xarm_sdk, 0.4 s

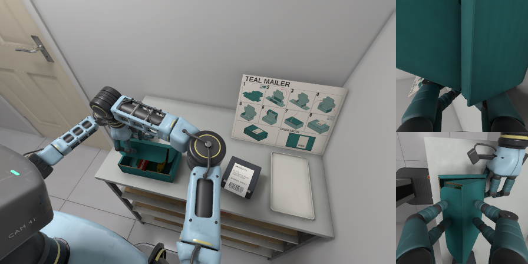R 430 96 958, 10 0 -99, 99 2 10, 43, tips 19 -31 131, 19 28 131, -19 28 131, -19 -28 130. L 539 100 842, 0 -91 -42, 0 42 -91, 0, tips 19 7 130, 19 -6 130, -19 -7 130, -19 6 130. Base. Camera 77 -254 1548, 61 17 -78, 25 -97 -1
right.set_servo_cartesian([430.4, 96.4, 957.8, 174.2, 0.2, 91.4])
right.set_gripper_position(326)
right.move_thumb(18.8, -31.0, 130.7)
right.move_index(18.6, 28.1, 130.6)
right.move_middle(-18.6, 28.1, 130.8)
right.move_ring(-18.6, -28.5, 130.3)
left.set_servo_cartesian([539.1, 100.2, 842.3, -114.9, -0.1, -180.0])
left.set_gripper_position(0)
left.move_thumb(18.7, 6.8, 130.5)
left.move_index(18.6, -6.2, 130.5)
left.move_middle(-18.6, -6.8, 130.1)
left.move_ring(-18.6, 6.3, 130.3)
base.move(0.0, 0.0, 0.0)

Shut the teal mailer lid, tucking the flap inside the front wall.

right.set_servo_cartesian([416.0, 96.1, 921.3, 154.7, 0.2, 91.3])
right.set_gripper_position(248)
right.move_thumb(18.8, -25.7, 130.3)
right.move_index(18.6, 20.0, 128.9)
right.move_middle(-18.6, 20.0, 129.1)
right.move_ring(-18.6, -20.2, 129.1)
left.set_servo_cartesian([539.2, 100.2, 842.3, -114.9, -0.1, -180.0])
left.move_thumb(18.7, -1.2, 126.3)
left.move_index(18.6, 5.6, 124.2)
left.move_middle(-18.6, 5.2, 124.1)
left.move_ring(-18.6, -5.7, 124.3)
base.move(0.1, -0.2, 0.0)
